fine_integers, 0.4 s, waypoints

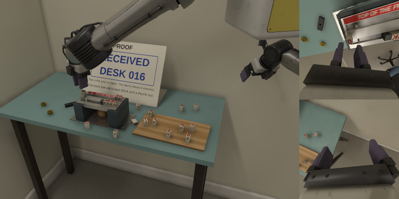R 262 -121 961, 57 0 -82, 0 -100 0, 94. L 428 604 915, 0 0 -100, -83 -56 0, 29. Base. Camera -592 498 1422, 84 -17 -52, -19 -98 0
26233,-12071,96096,-29953,62,-9472,9400,42772,60378,91511,-27745,14679,-37,2917,0,0,0

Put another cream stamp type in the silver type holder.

26207,-12029,96103,-29952,65,-9470,9400,43414,60769,91426,-19472,24657,-20,2917,-15,-16,1
